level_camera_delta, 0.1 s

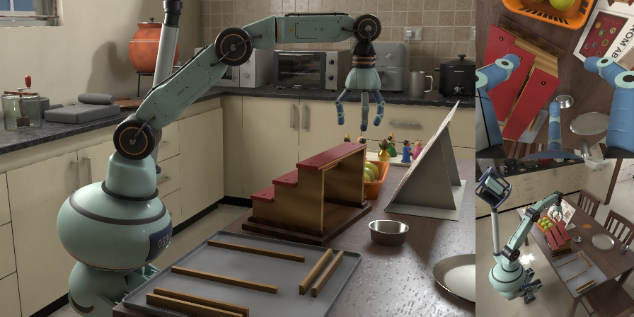R 335 268 1516, 0 100 1, 82 0 -57, 91, tips 0 -58 146, 44 25 147, -44 26 146. Base. Camera 1261, 0 24 97, 100 1 0

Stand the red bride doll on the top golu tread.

R500500500500500500501t500499500i500500500m500500500 B506533499
